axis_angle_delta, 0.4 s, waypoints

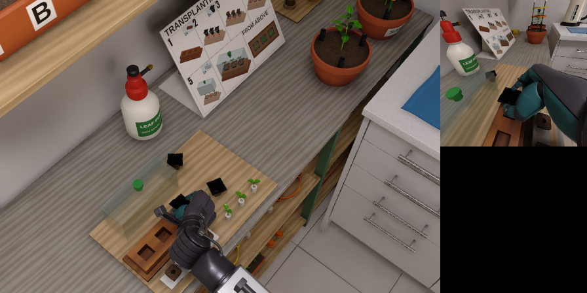R 784 -220 108, 62 -8 -78, -13 -99 0, 17, tips 15 20 122, 15 70 123, 7 34 80, -8 30 72, -17 31 65. Base. Camera 392 208 1240, 30 -46 -84, -83 -56 0

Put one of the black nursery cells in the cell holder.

position: -0.1 1.0 -0.7; rotation: 0.05 -0.10 0.99 1.6; gripper: 0.1; thumb: 0.0 0.6 -0.1; index: 0.1 -0.7 -0.1; middle: 0.0 -0.1 -0.2; ring: 0.0 0.0 -0.2; little: 0.0 0.0 0.0
base: 0.0 0.0 0.0
